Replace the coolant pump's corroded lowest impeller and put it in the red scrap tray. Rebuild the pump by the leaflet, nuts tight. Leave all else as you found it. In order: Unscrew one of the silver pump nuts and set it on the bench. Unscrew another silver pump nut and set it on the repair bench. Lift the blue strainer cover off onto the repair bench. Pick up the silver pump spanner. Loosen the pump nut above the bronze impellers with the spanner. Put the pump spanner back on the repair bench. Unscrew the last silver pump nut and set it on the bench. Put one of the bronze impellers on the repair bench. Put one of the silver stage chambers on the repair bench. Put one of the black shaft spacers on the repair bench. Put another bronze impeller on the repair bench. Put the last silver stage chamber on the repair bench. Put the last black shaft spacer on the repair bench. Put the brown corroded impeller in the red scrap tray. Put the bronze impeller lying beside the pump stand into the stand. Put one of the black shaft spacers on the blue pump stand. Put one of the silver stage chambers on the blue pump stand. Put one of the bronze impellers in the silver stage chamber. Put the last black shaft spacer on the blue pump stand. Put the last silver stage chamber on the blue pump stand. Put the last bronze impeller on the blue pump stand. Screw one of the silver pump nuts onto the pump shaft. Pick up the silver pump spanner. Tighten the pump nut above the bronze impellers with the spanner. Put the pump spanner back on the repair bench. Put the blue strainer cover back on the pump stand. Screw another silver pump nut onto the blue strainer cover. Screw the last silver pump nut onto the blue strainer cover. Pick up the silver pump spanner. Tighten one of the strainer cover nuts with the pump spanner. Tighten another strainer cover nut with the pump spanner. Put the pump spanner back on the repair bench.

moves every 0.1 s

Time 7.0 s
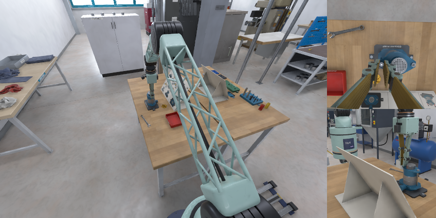C541 R472676499498600501478499598013e502532401

R498501500499459498500
R498501500498460499500
R498501499498460500500
R498501499500460499500
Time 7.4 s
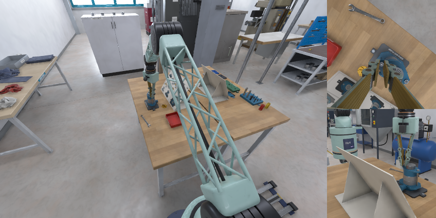C541 R472675499499600500421499561012e501533401

R498501498500461499500
R498501498499460499500
R498501498498460499500
R499501498499461500500
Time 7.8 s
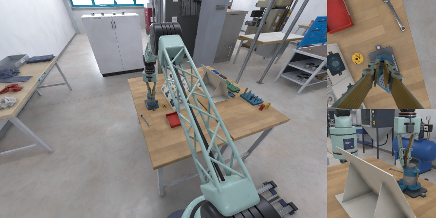C541 R472675499501600500400501506012e501533401

R499501498500461501500
R499501498500461501500
R500501498499461500500
R500501499499462499500
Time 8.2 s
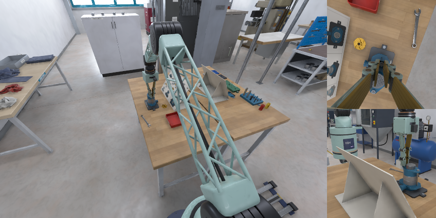C541 R471675499500600501415500448012e501532400

R500501499499462500500
R500501499500461500500
R500501499500461500500
R500501499500461499500
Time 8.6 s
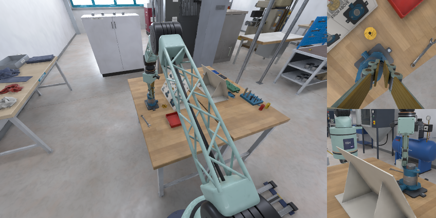C541 R471675499500600501459500409012e501532401

R501501499499461500500
R501501500499461500500
R501501500500461500500
R500501500500461499500
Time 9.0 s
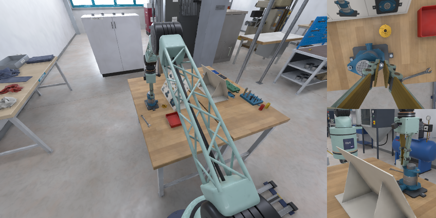C541 R471675499498600500517501401013e502532401

R500501500500460498500
R500501501499460498500
R500501500500460499500
R499501500500461500500
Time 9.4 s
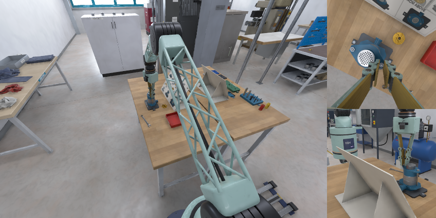C541 R471675499500600500571500429012e501533401

R499501500500461500500
R499501500500464500500
R500501500500473500500
R500501500500483500500
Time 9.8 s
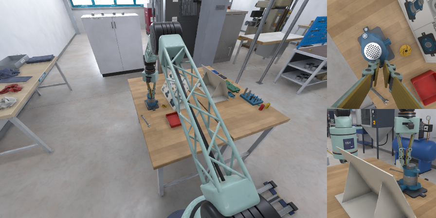C541 R471675499500600500597500474012e501532401

hold
R499501500500498500510
R499501500500500500505
hold
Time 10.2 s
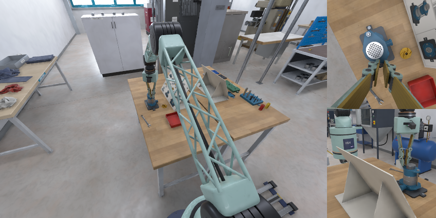C541 R471675499500600500598500481012e501533401

hold
hold
R500501500
hold
hold
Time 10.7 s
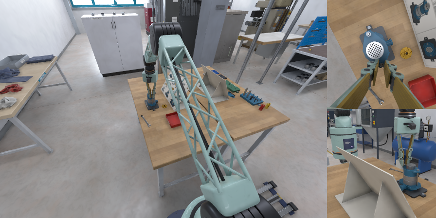C541 R471676499500600500598500481018e501533401

R500491500
R500483500
R500484500500504500500
R500493500499510500500
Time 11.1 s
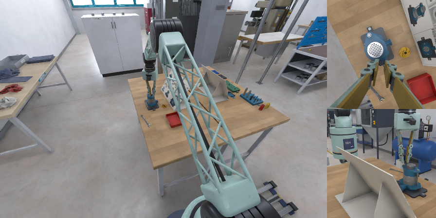C541 R471670499500600501598500478018e501530400

R500500501499521500500
R500500500500532500500
R500500500500537500500
R500500500500539500500
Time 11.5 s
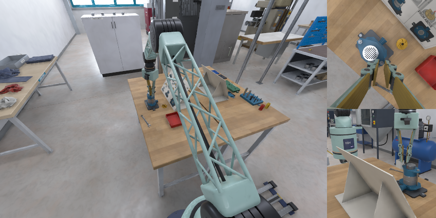C541 R471670499500600500579500439018e501530399

R500500500500540500500
R500500499500540500500
R500501500500540500500
R500500500500541500500
